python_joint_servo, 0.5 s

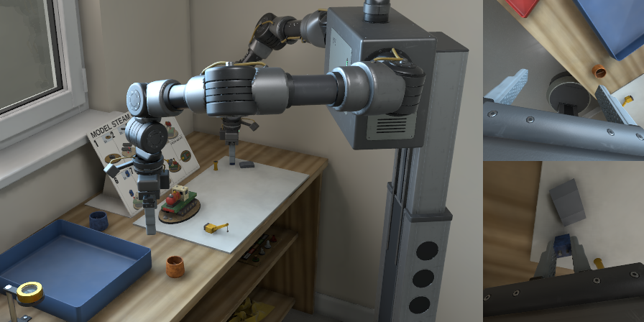R joints 66 68 -123 74 -34 5 -73, 355 -627 33, 0 0 -100, 11 99 0, 23. L joints 98 20 -114 74 -71 12 145, 611 215 276, 0 0 -100, 0 -100 0, 110. Torso joints 834. Base. Camera 529 1555 1034, -9 -90 -42, -100 9 0
right.servo_j([1.160, 1.182, -2.155, 1.284, -0.599, 0.086, -1.266])
right.gripper.move(0.023)
left.servo_j([1.703, 0.342, -1.984, 1.299, -1.246, 0.218, 2.538])
left.gripper.move(0.110)
torso.move(0.834)
base.move(0.000, 0.000, 0.000)

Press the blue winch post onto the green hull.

right.servo_j([1.279, 1.229, -2.037, 1.494, -0.825, -0.045, -0.822])
right.gripper.move(0.000)
left.servo_j([1.702, 0.340, -1.986, 1.293, -1.246, 0.220, 2.534])
